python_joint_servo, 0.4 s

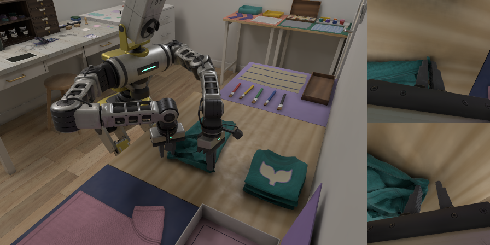R joints 98 48 -96 105 -73 88 -96, 403 -179 30, -17 12 -98, -48 -88 -2, 30. L joints 98 -20 -111 30 -66 74 59, 560 -123 27, 15 -13 -98, 18 -97 16, 6. Torso joints 241. Base. Camera 951 -683 660, -56 61 -56, 73 68 1
right.servo_j([1.705, 0.844, -1.681, 1.825, -1.272, 1.536, -1.674])
right.gripper.move(0.030)
left.servo_j([1.717, -0.346, -1.944, 0.528, -1.158, 1.287, 1.027])
left.gripper.move(0.006)
torso.move(0.241)
base.move(0.000, 0.000, 0.000)

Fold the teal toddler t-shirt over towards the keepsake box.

right.servo_j([1.705, 0.905, -1.646, 1.853, -1.250, 1.517, -1.751])
left.servo_j([1.715, -0.347, -1.945, 0.525, -1.158, 1.287, 1.025])
base.move(0.000, 0.000, -0.001)
